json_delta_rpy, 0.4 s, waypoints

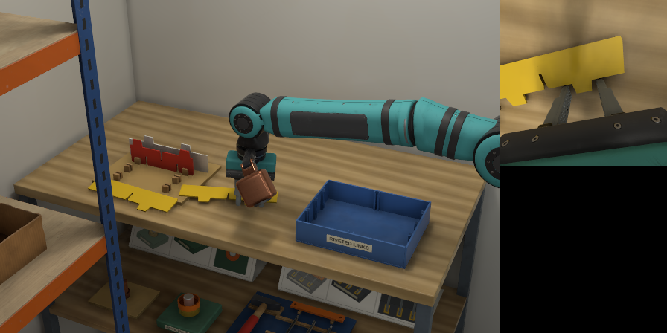R 960 -64 14, 5 -1 -100, -94 -33 -5, 42. Camera 313 1312 944, 37 -79 -48, -91 -42 -2

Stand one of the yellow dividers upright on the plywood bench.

{"arm": {"position": {"x": -0.1, "y": -0.1, "z": -0.7}, "grip": 0.02}}
